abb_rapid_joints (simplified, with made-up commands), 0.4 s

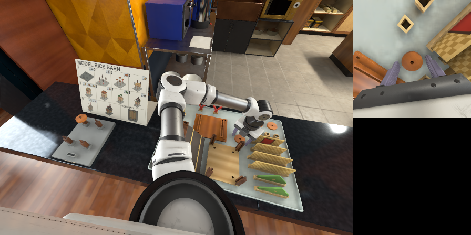R joints -18 90 105 106 95 75 -48, 641 -268 20, 1 0 -100, -65 -76 -1, 66. Torso joints 665. Base. Head 8 52. Camera 244 10 649, 61 9 -79, 14 -99 0
MoveAbsJ [-17.9,90.4,105.4,105.8,94.6,75.2,-47.8], v10, fine, tool0;
g_MoveTo 65.5;
Set_torso [665.0];
Set_base [0.0,0.0,0.0];
Set_head [8.0,52.1];

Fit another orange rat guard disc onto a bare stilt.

MoveAbsJ [-17.8,90.2,105.6,105.7,94.8,75.1,-47.9], v10, fine, tool0;
g_MoveTo 44.5;
Set_base [-0.1,0.2,0.0];
